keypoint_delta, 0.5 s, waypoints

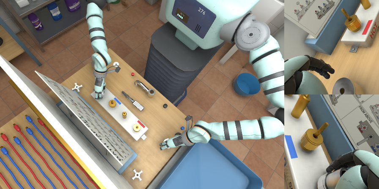R -146 829 343, 0 100 1, -27 1 -96, 42, tips 13 12 105, 20 66 105, 5 67 106. L 202 817 82, 0 100 0, 92 0 40, 67, tips 13 1 105, 20 -79 106, 5 -79 106. Base. Camera 881, 8 92 38, 100 -9 0

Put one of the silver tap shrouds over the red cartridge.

R498498500485500497517499501t500500500i500500500m500500500 L500500500504500502496500499t500500500i500500500m500499500 B500500500
